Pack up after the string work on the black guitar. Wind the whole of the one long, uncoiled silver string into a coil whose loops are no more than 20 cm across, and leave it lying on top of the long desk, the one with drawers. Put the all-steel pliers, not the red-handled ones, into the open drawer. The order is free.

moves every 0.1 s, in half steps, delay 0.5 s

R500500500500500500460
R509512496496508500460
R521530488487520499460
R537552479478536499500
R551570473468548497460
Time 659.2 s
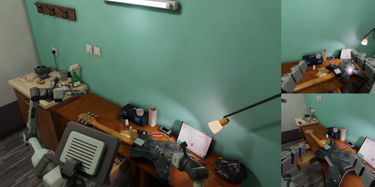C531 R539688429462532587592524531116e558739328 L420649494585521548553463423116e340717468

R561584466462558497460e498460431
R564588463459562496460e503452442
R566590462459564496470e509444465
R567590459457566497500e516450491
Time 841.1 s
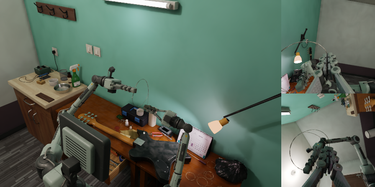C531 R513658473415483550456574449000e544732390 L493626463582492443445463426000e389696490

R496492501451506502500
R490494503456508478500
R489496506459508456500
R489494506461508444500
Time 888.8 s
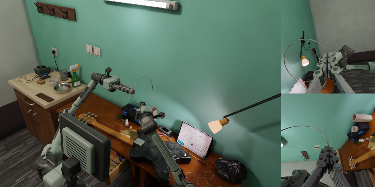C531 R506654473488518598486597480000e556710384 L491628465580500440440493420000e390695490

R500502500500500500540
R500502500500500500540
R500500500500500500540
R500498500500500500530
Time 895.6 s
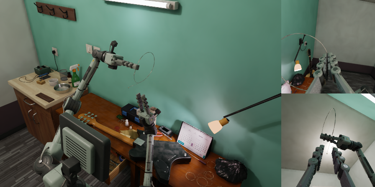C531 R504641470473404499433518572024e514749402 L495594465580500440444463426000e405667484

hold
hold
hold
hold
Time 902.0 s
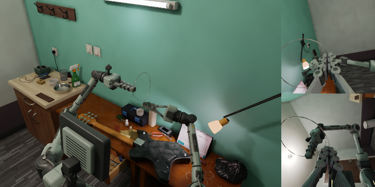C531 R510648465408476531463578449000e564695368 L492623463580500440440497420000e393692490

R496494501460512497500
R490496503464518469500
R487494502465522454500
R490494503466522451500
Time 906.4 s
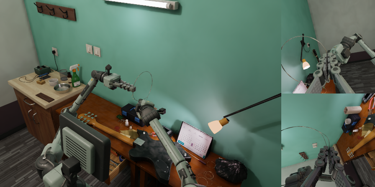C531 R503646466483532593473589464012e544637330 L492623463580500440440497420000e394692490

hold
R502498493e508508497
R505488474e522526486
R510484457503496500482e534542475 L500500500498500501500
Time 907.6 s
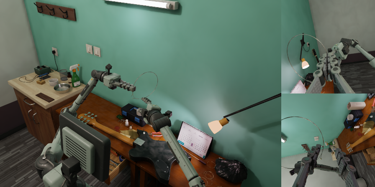C531 R507645457464524590480593468033e558657327 L492622463580500440440491420000e393691490

R522526509526444501500 L499494508484500512500
R519522508524452502500 L499496508487500510500
R515518506520462503500 L499498506490500507500
R508510504511478502500
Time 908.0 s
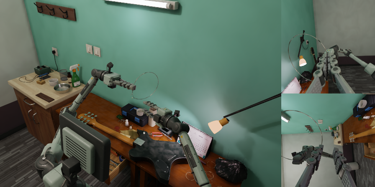C531 R512650459431509572491597479030e567679337 L491621465580500440442477422000e393690490

L499498498498500501500
R498500501500498500500
hold
hold
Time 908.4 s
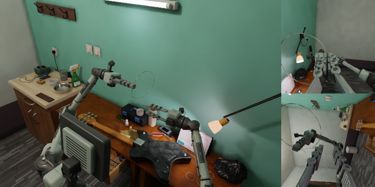C531 R516654460413499549495600492030e567692354 L491620466580500440443467424000e393688490

hold
L500500500
hold
hold
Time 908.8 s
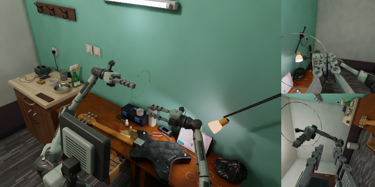C531 R517654460411498545495600493030e567693357 L491620466580500440444466425000e393688490

E509504
E532516
E565532
E595546
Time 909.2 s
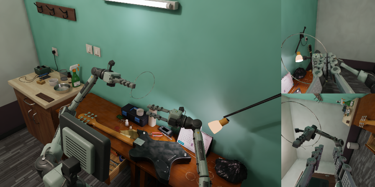C531 R517654460411498545495600493030e567693356 L491620466580500440444466425000e393688490

E611554
E609553
E587543
E553526
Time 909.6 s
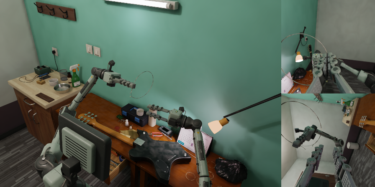C531 R517654460411498545495600493030e567693356 L491620466580500440444466425000e393688490

hold
hold
hold
hold
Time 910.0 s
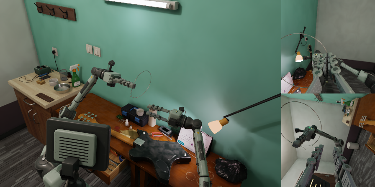C531 R517654460411498545495600493030e567693356 L491620466580500440444466425000e393688490

hold
hold
hold
hold
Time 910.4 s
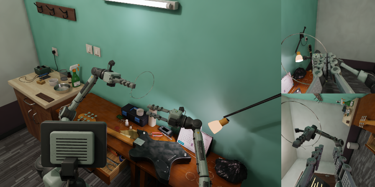C531 R517654460411498545495600493030e567693356 L491620466580500440444466425000e393688490

hold
hold
hold
hold
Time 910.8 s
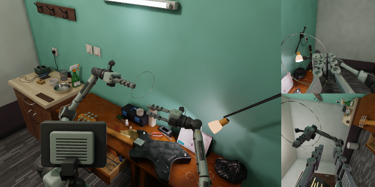C531 R517654460411498545495600493030e567693356 L491620466580500440444466425000e393688490

hold
hold
hold
hold
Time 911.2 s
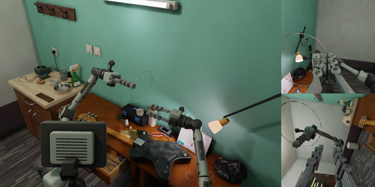C531 R517654460411498545495600493030e567693356 L491620466580500440444466425000e393688490

hold
hold
hold
hold
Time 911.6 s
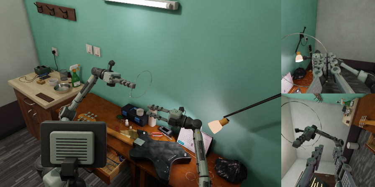C531 R517654460411498545495600493030e567693356 L491620466580500440444466425000e393688490

hold
hold
hold
hold
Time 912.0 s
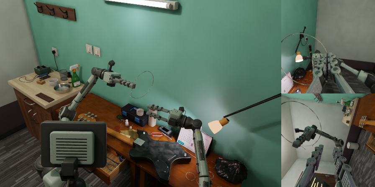C531 R517654460411498545495600493030e567693356 L491620466580500440444466425000e393688490

R502506486500502490500 L490510520506496506500
R506514472502504478500 L479522540512490512500
R509516466502506474500 L469530555516484518500
R511518466502506472500 L463538569520482522500
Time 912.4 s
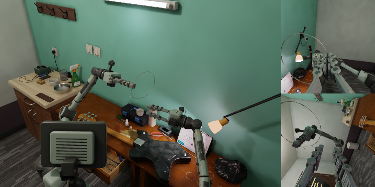C531 R517654460411498545495600493030e567693356 L491620466580500440444466425000e393688490

R511518466500506472500 L457546583524478526500
R511518466500506472500 L452550591528474530500
R511518466502506470500 L448552595529474532500
R511518464502506470500 L448552595531474535500e470464486
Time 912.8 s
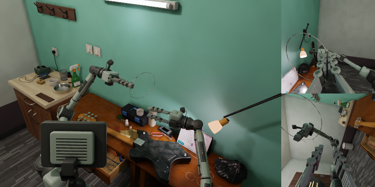C531 R518657455413511548510599494030e568690351 L486626476584514448454468417000e388686489

R511518466502506470500 L448552597531472535500
R511518466502506470500 L448550597529472532500
R511518466501506468500 L448552597529472532500
R511518466501506468500 L448552597529472534500
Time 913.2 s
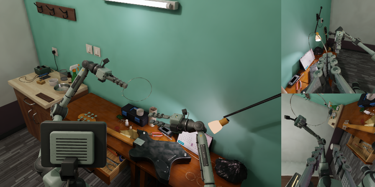C531 R520661448419527552528596495030e568687342 L477635493586538466473477406000e380680487

R511516464502506470500 L448552597529474532500
R513518464502506470500 L448552595529474532500
R511518466501506468500 L450556595530474530500
R511516466501506468500e493486466 L454558593528476528500
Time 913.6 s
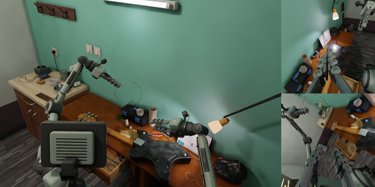C531 R523665441430543557549587494030e568684334 L465647514578563494497495400000e376674485

R511516466502506470500 L458564593526478526500
R513518466502506470500 L463568591524480524500
R513518466501506468500 L462572591524480524500
R511516466501506468500 L462570591524480524500
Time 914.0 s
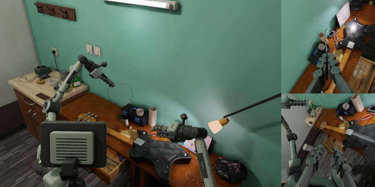C531 R525669433445557561568573493030e567682326 L454658535559577523515517403000e373673484

R511516466502506470500 L465570589524480524500
R513516466502506470500 L467570589526480524500
R513518464500506470500 L467572589526480526500
R511516466500506472500 L465572589524480524500
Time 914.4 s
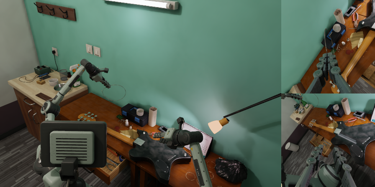C531 R528672425463567565583555490030e565681318 L444673556538581544524537410000e371676484

R511516466502506472500 L467570589524480524500
R513516466502506472500 L469570585524482522500
R513516464500506472500 L475570568520486518500
R511516466500506472500 L483572546514490514500
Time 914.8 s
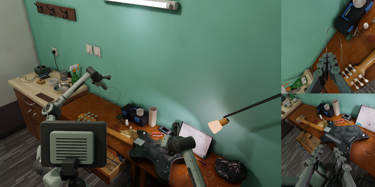C531 R530676418483572567593535487030e563682311 L436688575515577562528557423000e372681486

R509514468500506476500 L496576522508494508500e498524500
R508512474500504480500 L504580502
R506506484 L508580488498500498500
L512578480492500496500
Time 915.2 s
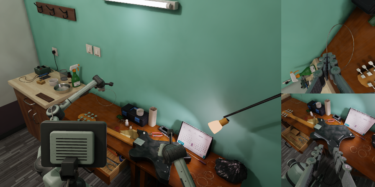C531 R533680410502572569597514482030e561684305 L428703593493568573527572436000e377686488

R500502500 L514574474488500496500
L514570470484500494500
L512562470484500494500
L512556474484500496500
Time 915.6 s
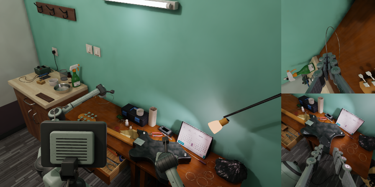C531 R535682405514571569598500479030e559686300 L427720595489566575527574439000e376692488

L510552478486500496500
L510548478486500496500
L508546478486498496500
L508544480488498496500
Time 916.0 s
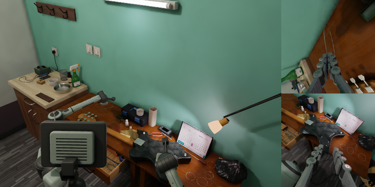C531 R534682405514571569598500480030e559686300 L430735589492573568529567432000e375697488

R500500500500500498500 L506540484490500498500
L506532486490500498500
L504518490
hold
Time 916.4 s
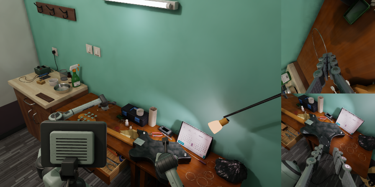C531 R534682405514571569598501480030e559686300 L433746584493580560532558425000e375700488

L500500500
hold
hold
L500500500500500500530
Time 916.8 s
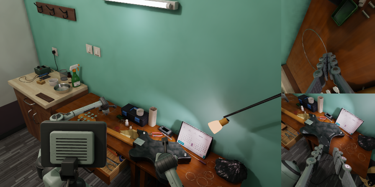C531 R535682405515571569598500480030e559686300 L434753581495584554533553422000e376702488

hold
hold
hold
hold
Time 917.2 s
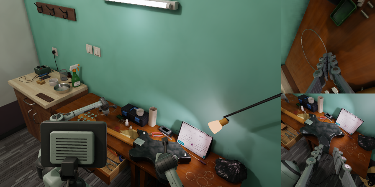C531 R534682405515571569598500480030e559686300 L434753581495584554533553422000e376702488

hold
hold
hold
L500492496
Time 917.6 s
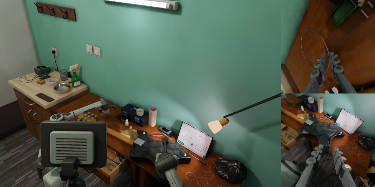C531 R534682405515571569598500480030e559686300 L434753581495584554533553422023e376702488

L500480488
L502470482
L502468480
L502466476
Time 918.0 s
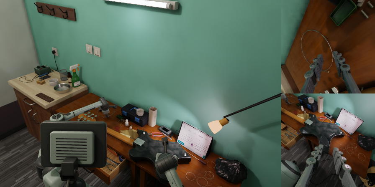C531 R534682405515571569598500480030e559686300 L434753581495584554533553422030e376702488

L502458472
L503448468
L503442464
L505446464e486472494
